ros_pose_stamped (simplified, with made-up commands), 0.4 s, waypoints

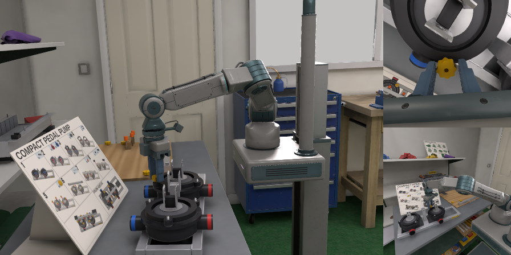R 495 433 977, 0 0 -100, -53 85 0, 33. Base. Camera 435 1627 1399, -5 -97 -22, -100 6 -4
pose: {position: {x: 0.4953, y: 0.4327, z: 0.9767}, orientation: {x: 0.277, y: -0.961, z: 0.000, w: 0.002}}
gripper: {position: 0.0329}
base: {forward: 0.0000, left: 0.0000, turn_left: 0.000}

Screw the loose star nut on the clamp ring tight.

pose: {position: {x: 0.4951, y: 0.4323, z: 0.9770}, orientation: {x: 0.476, y: -0.880, z: 0.001, w: 0.003}}
base: {forward: 0.0006, left: 0.0000, turn_left: 0.000}
